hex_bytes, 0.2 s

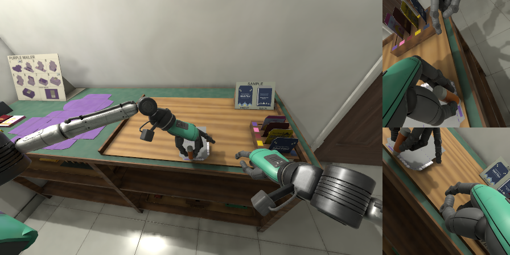R 149 391 210, -5 99 16, -23 -17 96, 0, tips 33 78 95, 28 109 121, 5 40 64, -10 37 59, -22 38 55. L -31 397 302, 3 100 -7, -100 3 -1, 12, tips 16 -32 124, 21 -59 127, 4 -58 126, -23 -133 110, -20 -37 55. Base. Head 18 29. Camera 1205, -5 67 74, 100 7 0

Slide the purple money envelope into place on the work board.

800800800800800800FFF8008008008008008008008008008008008008008008007F48347FD803817877FFF800800800800800800800800800800800800800800800800800800800800
